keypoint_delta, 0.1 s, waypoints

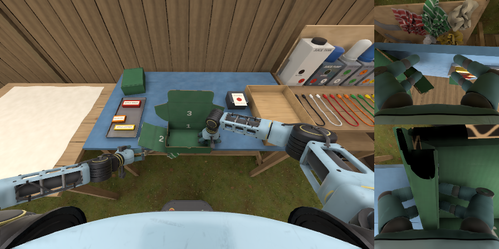R 121 649 342, 0 100 1, -100 0 1, 6, tips 19 -13 106, 19 9 104, -19 10 105, -19 -11 105. L -261 604 269, 17 74 65, -99 11 13, 57, tips 19 36 119, 19 -37 119, -19 -36 119, -19 36 119. Base. Head 0 54. Camera 1445, 0 81 58, 100 0 0

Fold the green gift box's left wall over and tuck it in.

R499508499496500501505501501t500502498i500499499m500498499r500503498 L515450522536517484537504455t500500500i500500500m500500500r500501500 B500501500 E505497
